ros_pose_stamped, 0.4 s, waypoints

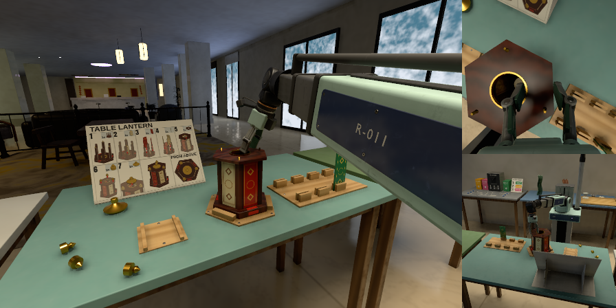R 717 -153 196, 36 21 -91, 50 -87 0, 54. Camera 102 209 365, 87 -42 -26, -43 -90 -2
pose: {position: {x: 0.7168, y: -0.1529, z: 0.1963}, orientation: {x: -0.944, y: -0.252, z: -0.205, w: 0.055}}
gripper: {position: 0.0536}

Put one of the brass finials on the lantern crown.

pose: {position: {x: 0.7062, y: -0.1368, z: 0.2222}, orientation: {x: -0.945, y: -0.252, z: -0.203, w: 0.055}}
gripper: {position: 0.0465}
